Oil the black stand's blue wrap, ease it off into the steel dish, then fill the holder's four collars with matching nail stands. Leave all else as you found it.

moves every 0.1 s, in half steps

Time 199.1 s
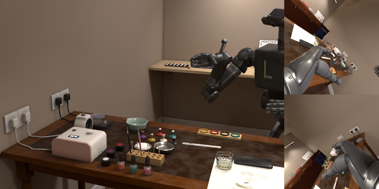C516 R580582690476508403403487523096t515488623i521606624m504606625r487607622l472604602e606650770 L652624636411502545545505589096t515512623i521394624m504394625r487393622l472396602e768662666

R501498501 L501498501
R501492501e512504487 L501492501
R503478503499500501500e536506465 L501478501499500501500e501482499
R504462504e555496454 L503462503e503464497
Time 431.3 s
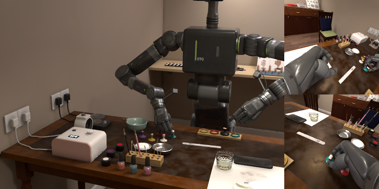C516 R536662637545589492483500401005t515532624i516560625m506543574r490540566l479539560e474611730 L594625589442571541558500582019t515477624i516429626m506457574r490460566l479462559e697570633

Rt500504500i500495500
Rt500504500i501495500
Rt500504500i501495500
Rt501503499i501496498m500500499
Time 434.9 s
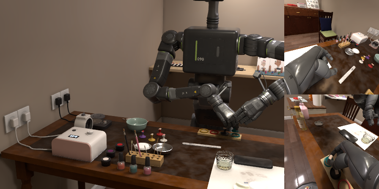C516 R612654635543589514531500405000t516536624i517556625m506545563r490542556l478541551e514626689 L594625588442571541558500582019t515477624i516429626m506457574r490460566l479462559e697570633

R498502504485500495500
R498504504475500493500
R500506506469500490500
R501508507469500490500
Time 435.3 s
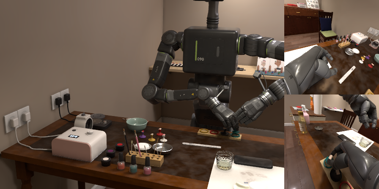C516 R612655635549587498531481407000t516536624i517556625m506545563r490543556l478541551e513629696 L594625588442571541558500582019t515477624i516429626m506457574r490460566l479462559e697570633

R498510507471500491500
R498510507478500493500
R497510511489502497500
R497508511
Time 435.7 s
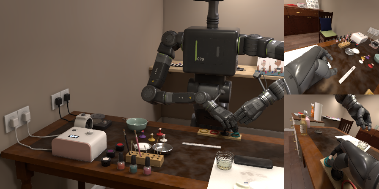C516 R612657636552584486529468410000t516536624i517556625m506545563r490543556l478541551e512633705 L594625588442571541558500582019t515477624i516429626m506457574r490460566l479462559e697570633

R497506508503500500500
R498506504511500503500
R499504499521500506500e498482459
R502500493528500507500
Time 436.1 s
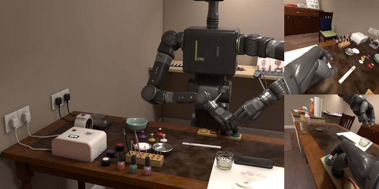C516 R612659636549587495530478407000t516536624i517556625m506545563r490543556l478541551e512632702 L594625589442571541558500582019t515477624i516429626m506457574r490460566l479462559e697570633

R501500489531500510500
R501500492529498509500
R500500494524498508500
R500498497515500505500
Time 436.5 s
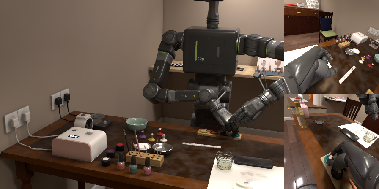C516 R612660635543589513531498405000t516536624i517556625m506545563r490543556l478541551e514627692 L594625588442571541558500582019t515477624i516429626m506457574r490460566l479462559e697570633

hold
hold
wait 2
Rt501505498i500494498
Rt499500500i500499500
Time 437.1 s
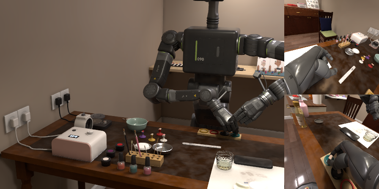C516 R612659635543589514531500405000t516536624i516556625m506545563r490543556l478541551e514627690 L594625588442571541558500582019t515477624i516429626m506457574r490460566l479462559e697570633

Rt500499500i500501500
Rt500499500i500502500
Rt500498500i500502500
Rt500498500i500503500
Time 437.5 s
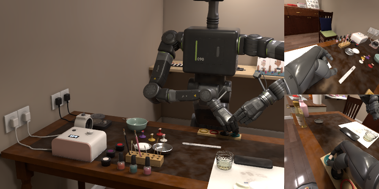C516 R612659635543589514531500405002t515534624i516558626m506545563r490543556l478541551e514627690 L594625588442571541558500582019t515477624i516429626m506457574r490460566l479462559e697570633

Rt500492500i499509500m500499504r500500503l500500502
Rt500490500i499511500r500499503l500499503
Ri499509500m500499508r500498507
Rr500499504l501498505
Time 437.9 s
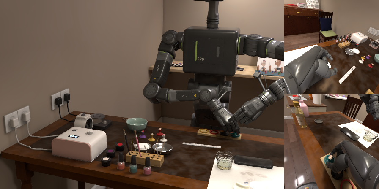C516 R612659635543589514531500405016t515525624i515568626m507544568r490541559l478541554e514627690 L594625588442571541558500582019t515477624i516429626m506457574r490460566l479462559e697570633

Rm500501504r500499503l500499503
Rm500500502r500500502l500500503
Rm500500502r500500502l500500502
Rr500500502
Rm500500502r500500502
Rr500500502l501500501
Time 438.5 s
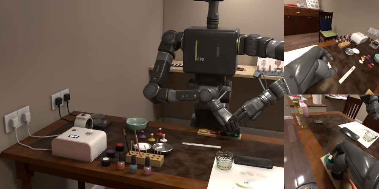C516 R612659635543589514531500405018t515523624i515570626m507543574r490541565l478539559e514627690 L594625588442571541558500582019t515477624i516429626m506457574r490460566l479462559e697570633

hold
hold
R494488502
R487474501
R472462498500502500500
